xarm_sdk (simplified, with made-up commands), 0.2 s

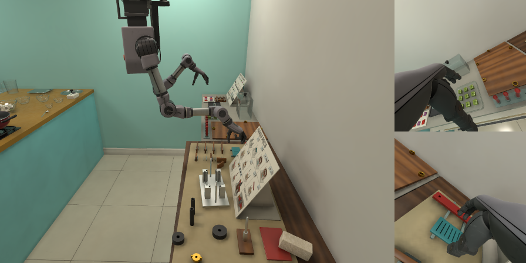R 543 -310 99, 0 0 -100, 97 -22 0, 68, tips 15 6 125, 24 88 125, 5 88 125, -11 40 66, -27 38 59. L 450 280 335, 0 0 -100, -100 0 0, 96, tips 15 12 123, 26 -105 124, 5 -106 125, -16 -106 122, -40 -102 103. Base. Camera 7 -1592 788, 20 89 -41, 98 -22 0
right.set_servo_cartesian([543.3, -310.3, 98.6, -179.7, -0.2, 77.0])
right.set_gripper_position(598)
right.move_thumb(15.3, 5.5, 124.7)
right.move_index(24.3, 88.1, 125.3)
right.move_middle(5.0, 88.1, 125.2)
right.move_ring(-11.3, 40.1, 66.1)
right.move_little(-27.1, 37.7, 59.2)
left.set_servo_cartesian([449.6, 279.7, 335.4, -180.0, 0.1, -90.0])
left.set_gripper_position(850)
left.move_thumb(15.0, 12.0, 123.1)
left.move_index(25.9, -105.4, 124.4)
left.move_middle(5.0, -106.2, 125.3)
left.move_ring(-16.1, -106.4, 121.7)
left.move_little(-39.7, -102.0, 103.2)
base.move(0.0, 0.0, 0.0)

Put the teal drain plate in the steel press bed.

right.set_servo_cartesian([553.3, -307.2, 76.6, -180.1, 0.2, 74.5])
right.move_thumb(15.3, 5.4, 124.7)
right.move_index(24.1, 87.4, 125.7)
right.move_middle(5.0, 88.7, 125.8)
right.move_ring(-11.3, 39.5, 65.8)
left.set_servo_cartesian([449.5, 279.9, 335.4, -180.0, 0.0, -90.0])
base.move(0.0, -0.1, 0.0)
